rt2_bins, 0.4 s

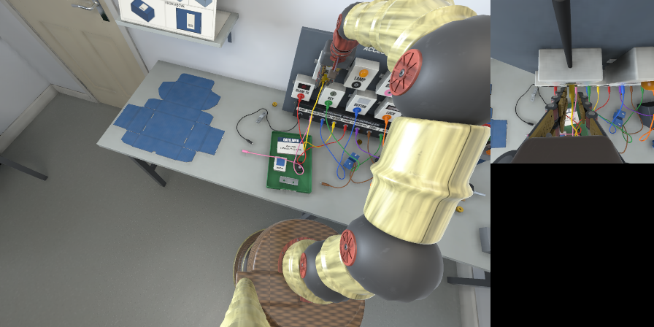R 688 -75 315, 30 -7 -95, -24 -97 0, 22. Base. Camera 38 194 907, 43 2 -90, 5 -100 0

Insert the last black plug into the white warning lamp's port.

0 115 133 138 128 128 125 213 128 128 128
